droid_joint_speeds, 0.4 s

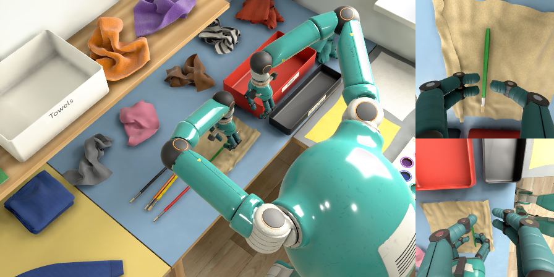R joints 129 77 -92 123 -74 80 71, 428 -181 136, -2 0 -100, -100 0 2, 27, tips 0 -22 146, 12 21 147, -12 21 147. L joints 124 31 -94 89 -82 72 85, 480 -52 33, 1 -1 -100, 100 4 1, 16, tips 0 17 129, 12 -16 130, -12 -16 130. Torso joints 363. Base. Camera -223 768 1614, 39 -41 -82, -76 -65 -4

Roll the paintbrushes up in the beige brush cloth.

[0.00, 0.00, 0.00, 0.00, 0.00, 0.00, 0.00, 0.79, 0.000, 0.000, 0.000, 0.000, 0.000, 0.000, 0.000, 0.000, 0.000, 0.05, 0.26, 0.03, 0.26, 0.03, 0.04, 0.01, 0.86, 0.000, 0.000, 0.000, 0.000, 0.000, 0.000, 0.000, 0.000, 0.000, 0.000, 0.000, 0.000, 0.000]
